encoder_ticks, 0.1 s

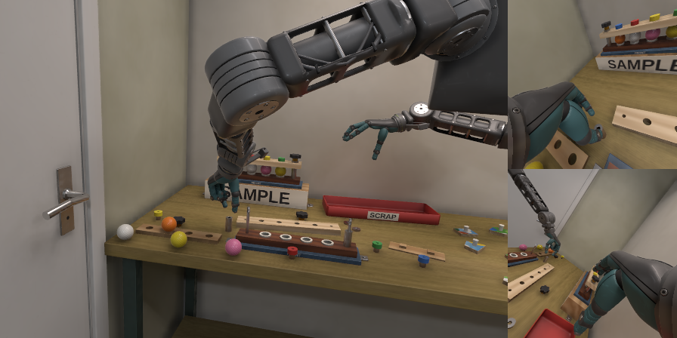R joints -44 31 25 139 83 -44 -47, 355 -263 1097, 38 32 -87, 67 55 50, 96, tips 15 -12 123, 21 106 124, 4 106 125, -13 107 122. L joints 54 53 -89 98 37 -33 63, 535 183 936, -5 -23 -97, -98 17 1, 19, tips 15 -23 124, 16 -70 126, 6 -44 74, -10 -40 67. Torso joints 527. Base. Camera -126 874 1263, 63 -75 -22, -76 -65 6
1546,2403,2334,3625,2991,1547,1516,96,15,-12,123,21,106,124,4,106,125,-13,107,122,2668,2650,1039,3165,2472,1669,2764,19,15,-23,124,16,-70,126,6,-44,74,-10,-40,67,527,0,0,2048

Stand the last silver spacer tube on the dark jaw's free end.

1545,2403,2335,3625,2991,1547,1516,96,15,-12,123,21,106,124,4,106,125,-13,107,122,2663,2647,1039,3160,2466,1672,2765,19,15,-23,124,16,-70,126,6,-44,74,-10,-41,66,527,0,0,2048
